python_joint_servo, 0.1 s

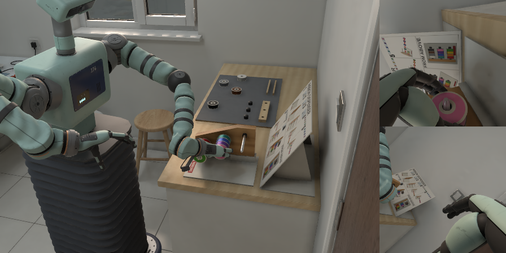R joints 8 137 -29 127 -113 -39 -122, 398 -304 339, 35 36 -87, 61 61 50, 81, tips 13 -10 103, 18 89 104, 3 90 105. L joints 78 14 -92 67 81 -137 119, 537 122 98, -6 80 -60, -98 -15 -10, 52, tips 13 -6 105, 18 -69 105, 4 -71 106. Torso joints 293. Base. Camera 900 -937 875, -36 78 -51, 92 39 -5
right.servo_j([0.144, 2.391, -0.511, 2.214, -1.970, -0.673, -2.124])
right.gripper.move(0.081)
right.move_thumb(0.013, -0.010, 0.103)
right.move_index(0.018, 0.089, 0.104)
right.move_middle(0.003, 0.090, 0.105)
left.servo_j([1.355, 0.250, -1.612, 1.178, 1.414, -2.395, 2.074])
left.gripper.move(0.052)
left.move_thumb(0.013, -0.006, 0.105)
left.move_index(0.018, -0.069, 0.105)
left.move_middle(0.004, -0.071, 0.106)
torso.move(0.293)
base.move(0.000, 0.000, 0.000)

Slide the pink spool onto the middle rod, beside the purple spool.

left.gripper.move(0.054)
left.move_thumb(0.013, -0.004, 0.105)
left.move_index(0.018, -0.072, 0.105)
left.move_middle(0.004, -0.073, 0.106)
base.move(0.000, 0.000, -0.001)
